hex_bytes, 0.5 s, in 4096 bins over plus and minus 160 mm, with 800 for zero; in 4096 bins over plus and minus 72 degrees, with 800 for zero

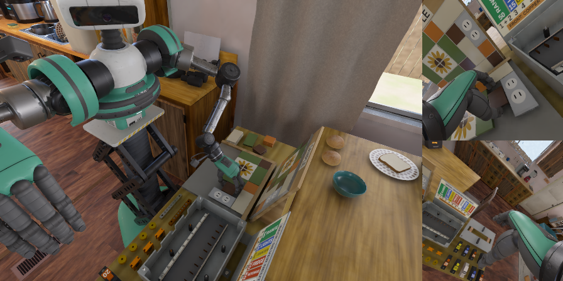R -218 265 164, 0 100 -1, 85 0 -53, 96, tips 15 -12 123, 21 106 124, 4 106 125, -13 107 122, -28 104 102. L 90 722 542, 13 99 -7, -83 15 53, 54, tips 15 -12 125, 24 -81 126, 7 -81 125, -10 -40 62, -22 -39 56. Base. Camera 1556, 1 66 75, 100 -2 0

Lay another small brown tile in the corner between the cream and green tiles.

8008008008008008000008008008008008008008008008008008008008008008007FF70481E8278008036FE8008008008008008008008008008017FF8207FE800813800800800
